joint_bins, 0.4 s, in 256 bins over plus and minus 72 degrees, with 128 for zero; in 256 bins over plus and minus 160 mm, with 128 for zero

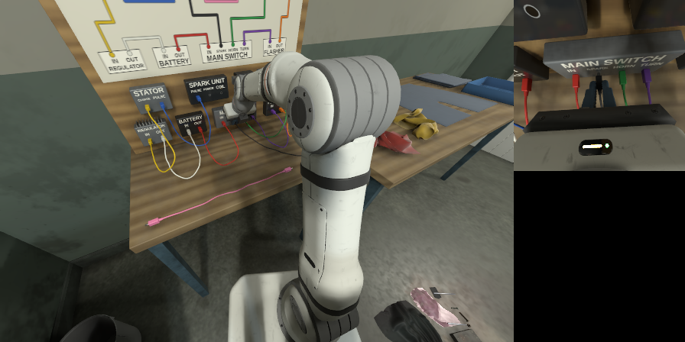R joints -15 15 95 10 31 -15, 673 187 899, 58 25 -77, 40 -92 0, 11. Torso joints 221. Base. Camera 5 144 1255, 71 -5 -70, -7 -100 0

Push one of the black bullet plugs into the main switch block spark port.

128 130 126 128 127 128 0 128 128 128 128
